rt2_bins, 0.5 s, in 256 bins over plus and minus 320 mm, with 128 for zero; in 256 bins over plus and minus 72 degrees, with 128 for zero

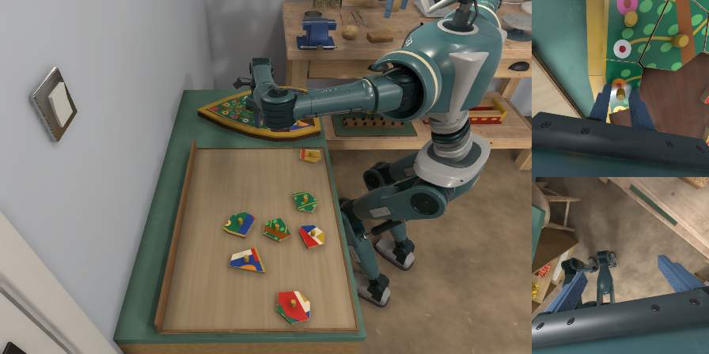R 356 -323 290, 0 0 -100, 0 -100 0, 110. L 466 303 46, 1 0 -100, 14 -99 0, 28. Base. Camera -256 1040 801, 49 -51 -71, -73 -69 0

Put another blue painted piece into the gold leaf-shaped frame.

0 128 128 128 128 128 128 0 109 138 145 127 130 128 190 128 128 128
